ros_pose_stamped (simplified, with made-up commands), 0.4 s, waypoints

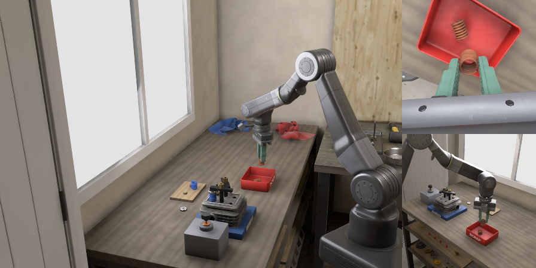R 614 -19 119, 0 0 -100, 93 -38 -1, 25. Base. Camera -633 1105 785, 79 -52 -31, -56 -83 -4
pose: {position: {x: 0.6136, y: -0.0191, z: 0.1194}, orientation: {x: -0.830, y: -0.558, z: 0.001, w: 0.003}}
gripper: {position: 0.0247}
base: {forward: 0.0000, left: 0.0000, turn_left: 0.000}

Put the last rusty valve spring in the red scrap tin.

pose: {position: {x: 0.6187, y: -0.0310, z: 0.1165}, orientation: {x: -0.830, y: -0.558, z: 0.001, w: 0.000}}
gripper: {position: 0.0000}
base: {forward: 0.0001, left: 0.0000, turn_left: 0.000}
